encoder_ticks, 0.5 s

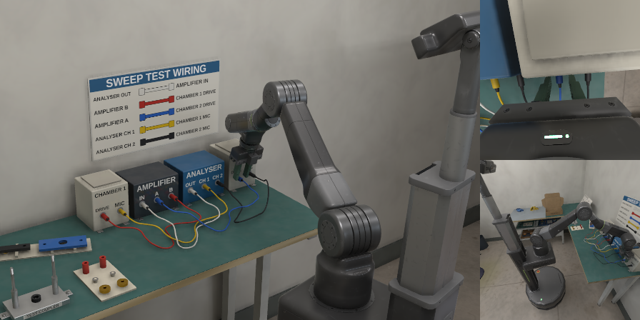R joints 23 65 47 5 53 -17, 726 -337 67, 27 -4 -96, -15 -99 0, 35. Torso joints 458. Base. Camera -657 1202 989, 62 -68 -39, -73 -68 4
2309,2785,2579,2103,2653,1860,35,458,0,0,2048

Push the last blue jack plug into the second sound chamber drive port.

2325,2647,2722,2108,2650,1841,35,458,0,0,2048
